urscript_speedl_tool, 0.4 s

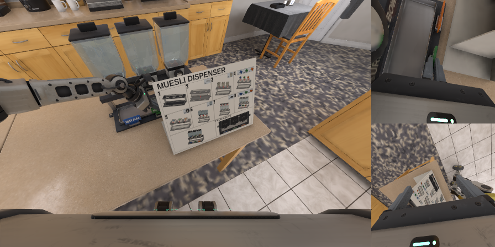R 420 89 347, 0 100 0, 21 0 -98, 110. L -133 443 415, 52 82 24, 42 0 -91, 4. Base. Head 0 54. Camera 1291, 0 81 58, 100 0 0

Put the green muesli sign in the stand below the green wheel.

speedl(in_tool([0.000, 0.000, 0.000, 0.00, 0.00, 0.00]), a=5) # right
rq_move(1) # right
speedl(in_tool([-0.022, 0.001, 0.029, 0.00, 0.00, 0.00]), a=5) # left
rq_move(255) # left
set_base([0.000, 0.000, 0.000])
set_head([0.00, 0.00])
